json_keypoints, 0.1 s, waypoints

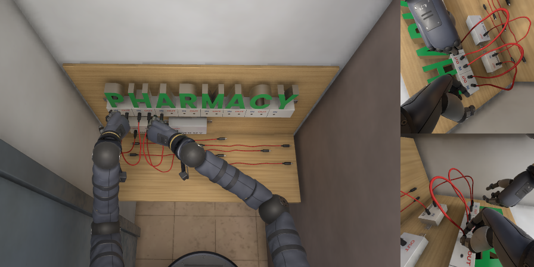R 637 164 300, 82 6 -58, 0 99 10, 0, tips 15 34 125, 16 55 126, 6 44 74, -10 40 66, -22 39 59. L 605 328 352, 46 69 -56, -69 68 26, 11, tips 15 -28 124, 15 -65 125, 7 -43 74, -10 -40 66, -21 -40 59. Base. Camera 190 21 1287, 39 1 -92, 2 -100 0
{"right": {"points": [538.9, 156.4, 368.9, 636.7, 153.9, 298.7, 636.6, 173.8, 300.8], "thumb": [15.2, 34.2, 124.7], "index": [16.3, 54.5, 125.8], "middle": [6.2, 43.6, 74.4], "ring": [-9.9, 40.0, 65.8], "little": [-21.5, 39.5, 59.5]}, "left": {"points": [549.4, 245.9, 419.2, 594.1, 338.7, 355.7, 615.5, 317.6, 347.6], "thumb": [14.9, -28.3, 124.4], "index": [15.0, -65.4, 125.3], "middle": [6.7, -43.5, 73.7], "ring": [-10.2, -40.0, 66.2], "little": [-21.1, -39.6, 59.1]}, "base": [0.0, 0.0, 0.000]}

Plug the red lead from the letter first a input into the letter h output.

{"right": {"points": [549.4, 153.7, 369.1, 646.9, 151.0, 298.6, 646.9, 171.2, 300.6], "thumb": [16.9, 53.0, 118.6], "index": [19.1, 38.7, 118.4], "middle": [6.2, 43.7, 70.1], "ring": [-9.9, 40.2, 62.1], "little": [-20.4, 39.5, 56.2]}, "left": {"points": [549.2, 246.1, 419.9, 594.5, 338.7, 356.5, 615.6, 317.7, 348.5], "thumb": [14.5, -28.6, 124.4], "index": [14.4, -65.7, 125.3], "middle": [6.6, -43.6, 73.5], "ring": [-10.3, -39.9, 66.2], "little": [-21.4, -39.7, 58.4]}, "base": [0.3, 0.0, -0.001]}
